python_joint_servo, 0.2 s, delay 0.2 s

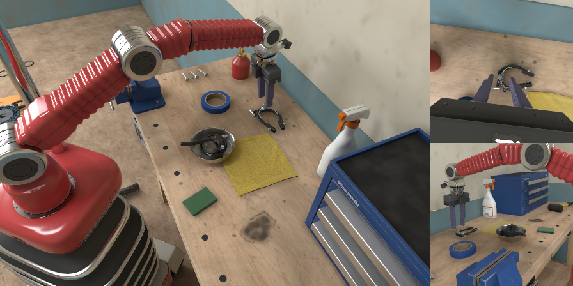R joints -50 57 46 -1 71 7, 526 606 65, 9 8 -99, 69 -72 0, 46. Camera 694 -314 825, -25 63 -74, 93 37 0
arm.servo_j([-0.880, 0.992, 0.795, -0.014, 1.236, 0.119])
arm.gripper.move(0.046)

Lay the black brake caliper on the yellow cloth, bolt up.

arm.servo_j([-0.884, 1.018, 0.847, -0.019, 1.152, 0.112])
arm.gripper.move(0.006)
